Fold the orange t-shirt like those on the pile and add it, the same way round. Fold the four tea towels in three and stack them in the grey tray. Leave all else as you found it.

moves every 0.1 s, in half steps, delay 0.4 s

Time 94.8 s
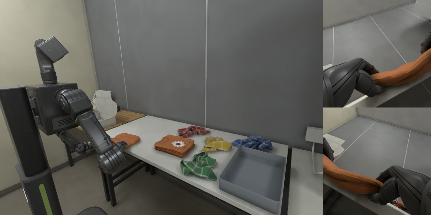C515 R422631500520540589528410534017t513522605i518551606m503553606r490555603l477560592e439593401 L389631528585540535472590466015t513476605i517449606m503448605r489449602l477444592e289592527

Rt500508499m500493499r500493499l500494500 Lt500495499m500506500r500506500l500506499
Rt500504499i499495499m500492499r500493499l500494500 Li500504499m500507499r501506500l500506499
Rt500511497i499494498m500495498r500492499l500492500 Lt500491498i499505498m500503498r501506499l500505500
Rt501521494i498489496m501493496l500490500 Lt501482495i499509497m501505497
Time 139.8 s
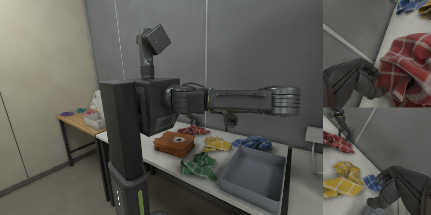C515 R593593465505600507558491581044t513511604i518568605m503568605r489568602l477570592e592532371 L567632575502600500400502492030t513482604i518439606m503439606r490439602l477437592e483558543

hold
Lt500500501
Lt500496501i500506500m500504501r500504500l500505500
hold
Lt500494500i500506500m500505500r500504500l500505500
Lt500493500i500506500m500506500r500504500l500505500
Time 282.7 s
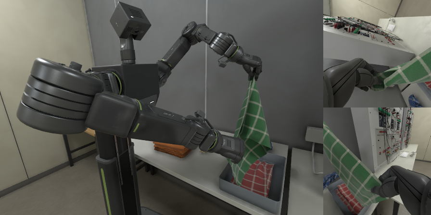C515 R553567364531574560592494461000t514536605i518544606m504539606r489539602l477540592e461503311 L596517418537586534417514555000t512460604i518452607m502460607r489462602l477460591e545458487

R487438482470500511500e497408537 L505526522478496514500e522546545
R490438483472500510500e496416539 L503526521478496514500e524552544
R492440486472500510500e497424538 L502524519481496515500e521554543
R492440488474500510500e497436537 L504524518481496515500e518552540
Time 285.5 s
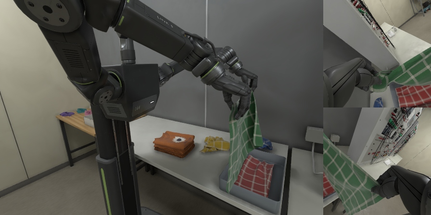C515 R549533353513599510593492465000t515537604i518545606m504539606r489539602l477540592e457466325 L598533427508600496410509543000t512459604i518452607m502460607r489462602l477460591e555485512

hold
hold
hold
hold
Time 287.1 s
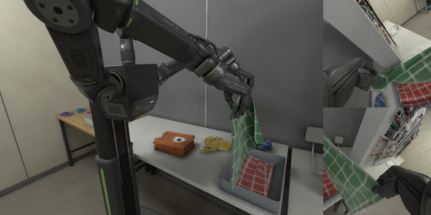C515 R553533362512599511595492471000t514537604i518545606m504539606r489539602l477540592e462466329 L597533438508600497408508537000t513459604i518452607m502460607r489462602l477460591e547485522

B473510578
B472510580
B472510580
B473511577
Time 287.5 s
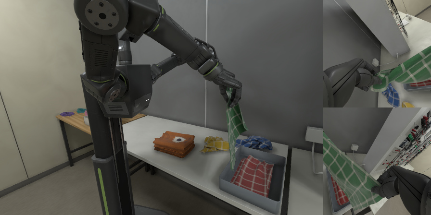C515 R558533387510599513599492487000t514537604i518545606m504539606r489539602l477540592e472466337 L589533469508600498403509522000t513459604i518452607m502460607r489462602l477460591e530485539

B475510572
B477509566
B480508558
B484507548
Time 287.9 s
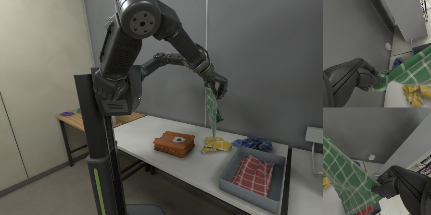C515 R558533426507599515599492512000t514538604i518545606m504539606r489539602l477540592e490466358 L567533514509600500400509496000t513459604i518452607m502460607r489462602l477460591e488485569

B488505536
B492503524
B496502512
B498502508
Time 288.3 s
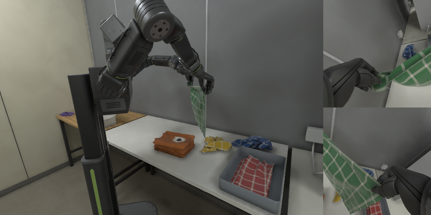C515 R553533449504599516596491528000t514538604i518545606m504539606r489539602l477540592e496466370 L548533538509600501402509480000t513459604i518452607m502460607r489462602l477460591e465485578

B498505514
B497509527
B496514540
B494517552
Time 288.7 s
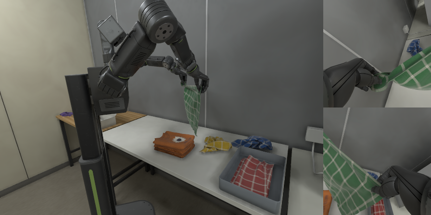C515 R550533458503599516594491534000t514538604i518545606m504539606r489539602l477540592e499466377 L540533546508600502404509474000t513459604i518452607m502460607r489462602l477460591e451485582

B493521561
B492523569
B491525574
B490526578
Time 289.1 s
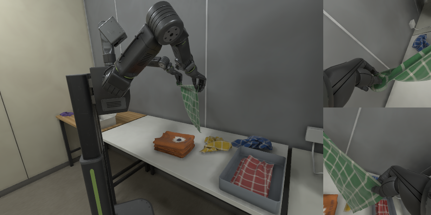C515 R548533472502599517590492542000t514538604i518545606m504539606r489539602l477540592e502466385 L530533559508600503406509466000t513459604i518452607m502460607r489462602l477460591e441485587

B490526580
B490526579
B491525576
B492523571
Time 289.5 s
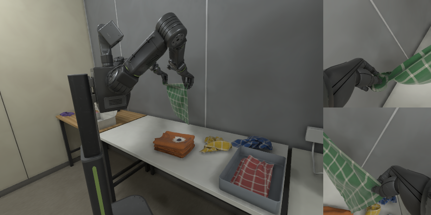C515 R535533512498599516578492562000t514538604i518545606m504539606r489539602l477540592e511466419 L497533592507600505417509445000t513459604i518452607m502460607r489462602l477460591e400485599

B493521564
B494518554
B495515543
B496511532
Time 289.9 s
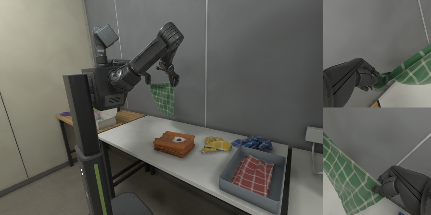C515 R516533542495599515564492576000t514538604i518545606m504539606r489539602l477540592e512466442 L463533613506600506429509430000t514459604i518452607m502460607r489462602l477460591e372485600

B498507520
hold
hold
hold
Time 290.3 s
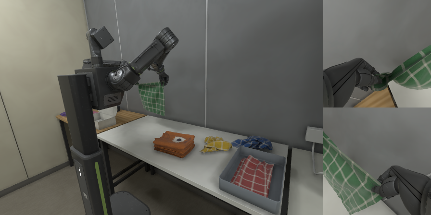C515 R497533563493599514552492585000t514538604i518545606m504539606r489539602l477540592e508466467 L434533625505600507441509419000t514459604i518452607m502461606r489462602l477460591e342485597

hold
hold
hold
hold
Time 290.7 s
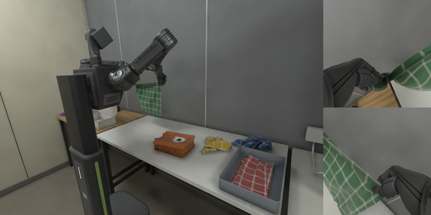C515 R496533565492599514550492586000t514538604i518545606m504539606r489539602l477540592e508466469 L432533625505600507443509419000t514459604i518452607m502461606r489462602l477460591e340485597

hold
hold
hold
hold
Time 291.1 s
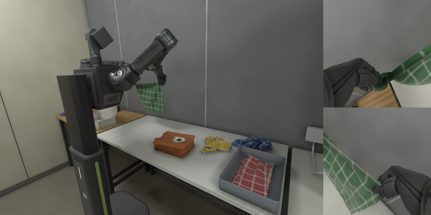C515 R495533565492599514550491586000t514538604i518545606m504539606r489539602l477540592e508466469 L431533626505600507443509419000t514459604i518452607m502461606r489462602l477460591e340485596

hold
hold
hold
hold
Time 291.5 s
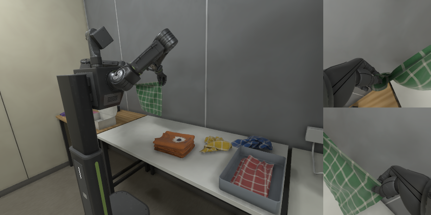C515 R496533565492599514550492586000t514538604i518545606m504539606r489539602l477540592e508466469 L432533625505600507443509419000t514459604i518452607m502461606r489462602l477460591e340485596

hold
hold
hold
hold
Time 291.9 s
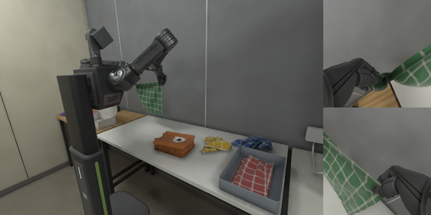C515 R496533565492599514550492586000t514538604i518545606m504539606r489539602l477540592e508466469 L432533625505600507443509419000t514459604i518452607m502461606r489462602l477460591e340485596

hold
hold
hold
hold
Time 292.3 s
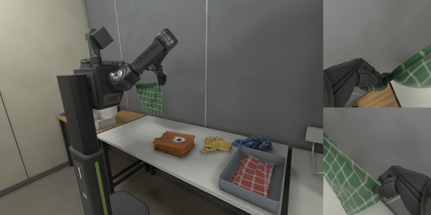C515 R496533565492599514550492586000t514538604i518545606m504539606r489539602l477540592e508466469 L432533625505600507443509419000t514459604i518452607m502461606r489462602l477460591e340485596

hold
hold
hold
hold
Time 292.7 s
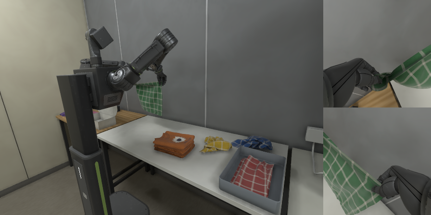C515 R496533565492599514550492586000t514538604i518545606m504539606r489539602l477540592e508466469 L432533625505600507443509419000t514459604i518452607m502461606r489462602l477460591e340485596

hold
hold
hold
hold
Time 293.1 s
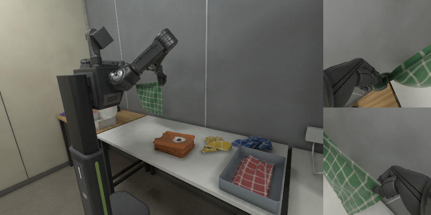C515 R496533565492599514550492586000t514538604i518545606m504539606r489539602l477540592e508466469 L432533625505600507443509419000t514459604i518452607m502461606r489462602l477460591e340485596

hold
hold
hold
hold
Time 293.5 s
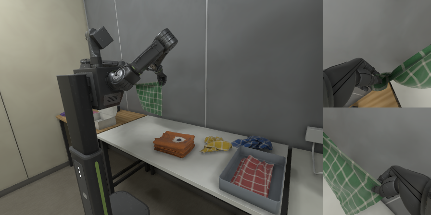C515 R496533565492599514550492586000t514538604i518545606m504539606r489539602l477540592e508466469 L432533625505600507443509419000t514459604i518452607m502461606r489462602l477460591e340485596

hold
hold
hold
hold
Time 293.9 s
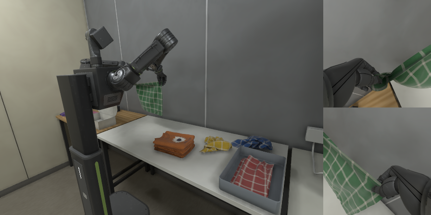C515 R496533565492599514550492586000t514538604i518545606m504539606r489539602l477540592e508466469 L432533625505600507443509419000t514459604i518452607m502461606r489462602l477460591e340485596

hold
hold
R498504496 L498504496496496491500
R498510496e512516501 L497510497490492483500
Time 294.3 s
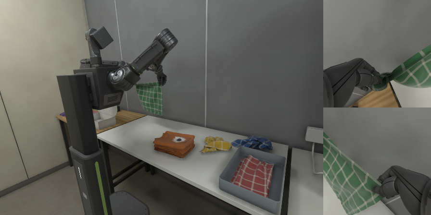C515 R496533565492599514550492586000t514538604i518545606m504539606r489539602l477540592e508466469 L432533625505600507443509419000t514459604i518452607m502461606r489462602l477460591e340485596

R499518494e518524501 L497516497487490475500
R499522494e521530502 L497520497486488473500
R500526491e521530502 L498526496486488473500
R500530491e521532502 L498530495485488472500
R500532489e521534502 L500534496485488472500
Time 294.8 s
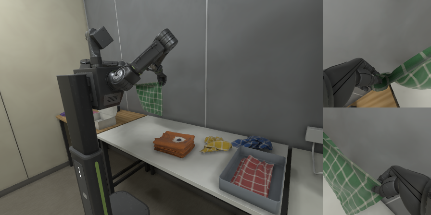C515 R496533565492599514550491586000t514538604i518545606m504539606r489539602l477540592e508467469 L432534625509600505444509418000t514459604i518452607m502461606r489462602l477460591e339486597

R500534489e522538501 L498536495485488472500
R500536491e525542502 L499538494485488472500
R500538491e527550501 L499538494485488472500
R500540491e528554499 L499540494485488472500
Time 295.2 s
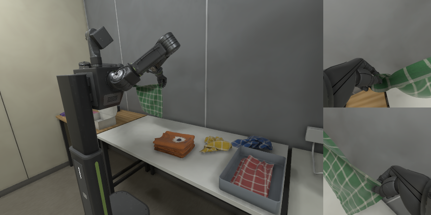C515 R496538564492599514550491586000t514538604i518545606m504539606r489539602l477540592e512471469 L432537625523597498451510413000t514459604i517452607m502461606r489462602l477460591e335491597

R501540488e525556498 L499542494486490473500
R501540488 L499542494486490473500
R500540489 L499540494485488472500
R500538489 L499540494485488472500
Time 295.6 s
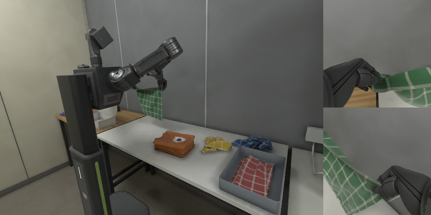C515 R496543563492599514550492586000t514538604i518545606m504539606r489539602l477540592e515478469 L432543624538592493459510409000t514459604i517452607m502461606r489462602l477460591e331497596

R500536489e512534501 L499538494485488472500
R500534491e513538499 L499536494485488472500
R500532491e511536500 L499534492485488472500
R501528493e509530500 L499532492485488472500
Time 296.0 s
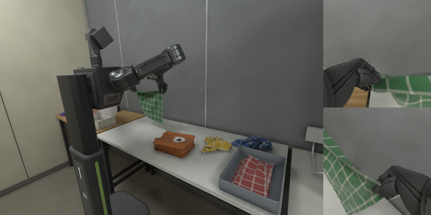C515 R496551561492599514550491586000t514538604i518545606m504539606r489539602l477540592e519487469 L433551623554583488467508406000t514459604i517452607m503462606r489462602l477460591e327504596

R501526493e505522502 L498528495485488472500
R499520494 L498524495485488472500
R499516494 L498518496486488473500
L498512496
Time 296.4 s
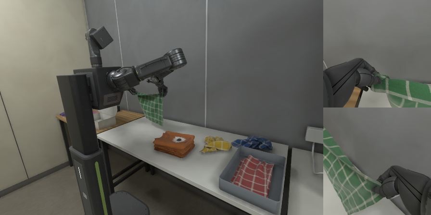C515 R496557560492599514550492586000t514538604i518545606m504539606r489539602l477540592e521492469 L434557623567572486474505404000t514458604i517452607m503462606r489462602l477460591e325510595

R500506496 L498506496495496489500
L499500498
hold
hold
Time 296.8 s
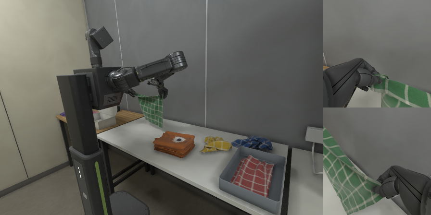C515 R496560560492599514550491586000t514538604i518545606m504539606r489539602l477540592e521494469 L434560622577562485480501402000t514458604i517452607m503462606r489462602l477460591e324513595

hold
hold
hold
R500498496 L501498497
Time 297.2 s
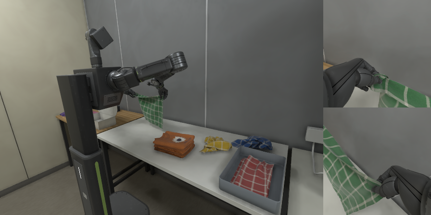C515 R497561560492599514550491586000t514538604i518545606m504539606r489539602l477540592e521494469 L434561622580557485482500402000t514458604i517452607m503462606r489462602l477460591e323515594

hold
hold
hold
hold
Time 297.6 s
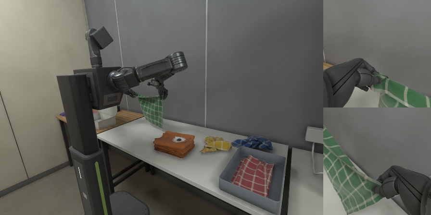C515 R497561560492599514550491586000t514538604i518545606m504539606r489539602l477540592e521494469 L434561622580557485482500402000t514458604i517452607m503462606r489462602l477460591e324515594

hold
hold
hold
hold
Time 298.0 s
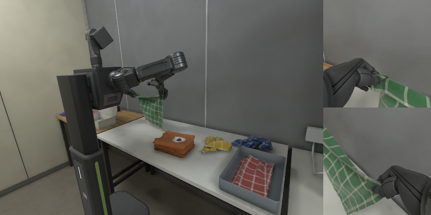C515 R497560559492599514550491586000t514538604i518545606m504539606r489539602l477540592e521494469 L434561622580557485482500402000t514458604i517452607m503462606r489462602l477460591e324515595

L501496497495494509500
R498500496 L501496497491490519500
L503496497488488527500
R498500495 L503498497488488532500
R497500493 L504498498488488532500e541466519
R497500493 L504498498488486532500
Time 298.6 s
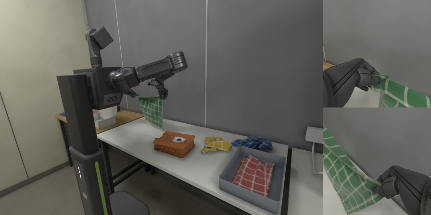C515 R497560559492599514550491586000t514538604i518545606m504539606r489539602l477540592e521494469 L434560622580559485483498401000t514458604i517452607m503462606r489462602l477460591e324515595

R497502493 L504498498488486532500
R497502493 L503498497486486533500
R494502492 L503498497486486533500
L504498498486486533500
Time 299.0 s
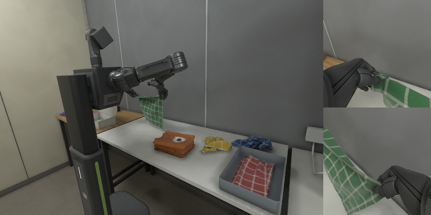C515 R496561559492599514550491586000t514538604i518545606m504539606r489539602l477540592e522495468 L435561622569571486492488401000t514458604i517452607m503462606r489462602l477460591e330509598

R494500492 L505498498488486532500
R497500493 L505498498487488530500e560464513
R496502491 L505498498487488530500
R494502492 L504498498486486533500
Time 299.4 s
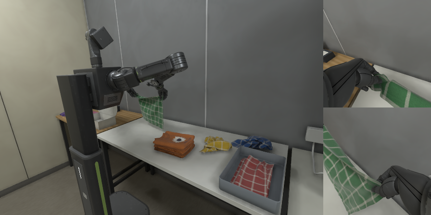C515 R496561558492599514550492586000t514538604i518545606m504539606r489539602l477540592e522495468 L435561622556581485503480402000t514458604i517452607m503462605r489462602l477460591e337504601

R494502492 L504500498486486533500
R494502492 L504500500486486533500
R495502494 L506500499487488530500
R495502494 L505500498488488532500e569476502
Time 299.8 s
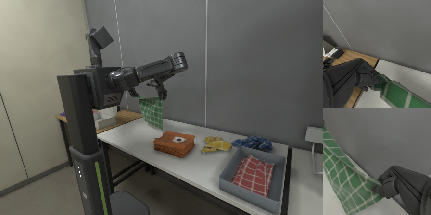C515 R495561557492599514550491586000t514538604i518545606m504539606r489539602l477540592e522495468 L436561622545588482512474404000t514458604i517452607m503462605r489462602l477460591e344500602

R495500494 L504500498488488532500e571466497
R495500494 L504500498488486532500e576460493
R497500493 L504498500488486532500e576460488
R497500493 L504498500488486532500e579462485
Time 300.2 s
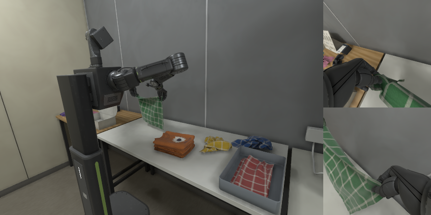C515 R495562556492599514550491586000t514538604i518545606m504539606r489539602l477540592e522496467 L436562622529593477526470408000t514458604i517452607m503462605r489462602l477460591e356495603

L503498501488486532500e578468483
R496500495 L503498501487486530500e575476482
R497500497 L502498499
L499498498494496511500
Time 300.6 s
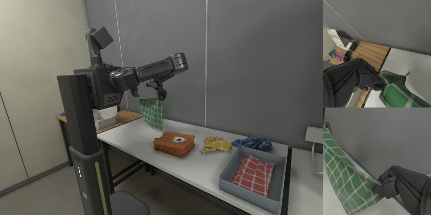C515 R494562556492599514550491586000t514538604i518545606m504539606r489539602l477540592e522496467 L436562622516595473536469412000t514458604i517452607m503463605r489462602l477460591e364491603

hold
hold
hold
hold
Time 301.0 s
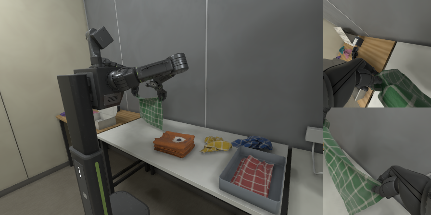C515 R494563555492599514550491586000t514538604i518545606m504539606r489539602l477540592e522496467 L437562622504594467547469417000t514458604i517452607m503463605r489462602l477460591e376486600

hold
hold
hold
hold
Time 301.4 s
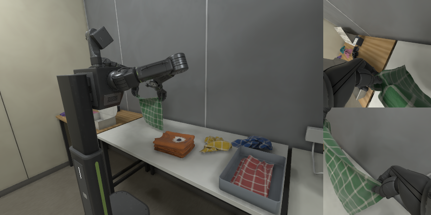C515 R494562555492599514550491586000t514538604i518545606m504539606r489539602l477540592e522496467 L436562622503594466547469417000t514458604i517452607m503463605r489462602l477460591e377486600

hold
hold
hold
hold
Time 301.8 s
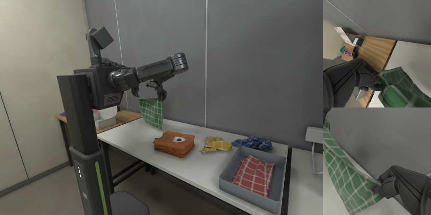C515 R494562555492599514550491586000t514538604i518545606m504539606r489539602l477540592e522496467 L437562622503594466547469417000t514458604i517452607m503463605r489462602l477460591e377486600

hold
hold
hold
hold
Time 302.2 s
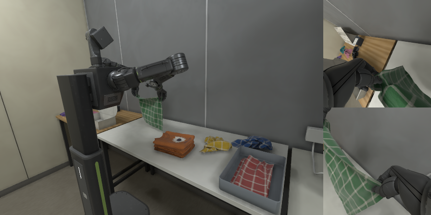C515 R494562555492599514550491586000t514538604i518545606m504539606r489539602l477540592e522496467 L437562622503594466547469417000t514458604i517452607m503463605r489462602l477460591e377486600

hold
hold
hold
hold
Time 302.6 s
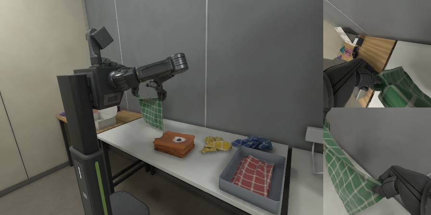C515 R494562555492599514550491586000t514538604i518545606m504539606r489539602l477540592e522496467 L437562622503594466547469417000t514458604i517452607m503463605r489462602l477460591e377486600

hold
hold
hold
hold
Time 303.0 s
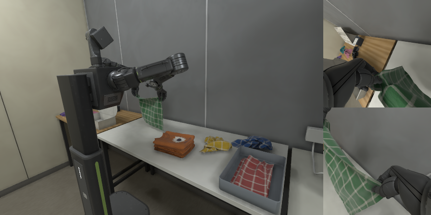C515 R494562555492599514550491586000t514538604i518545606m504539606r489539602l477540592e522496467 L437562622503594466547469417000t514458604i517452607m503463605r489462602l477460591e377486600

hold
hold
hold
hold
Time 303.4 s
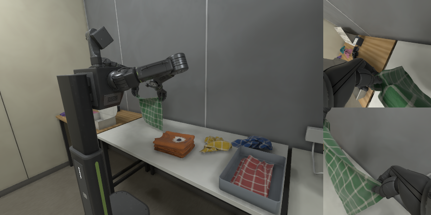C515 R494562555492599514550491586000t514538604i518545606m504539606r489539602l477540592e522496467 L437562622503594466547469417000t514458604i517452607m503463605r489462602l477460591e377486600

R499504492 L499504492e509494496
R498510486 L499510483e515490493
R498518477 L501518473e520486491
R499522472 L502522466e518490492
R497526469 L500526461
R494530468e505540476 L499528459
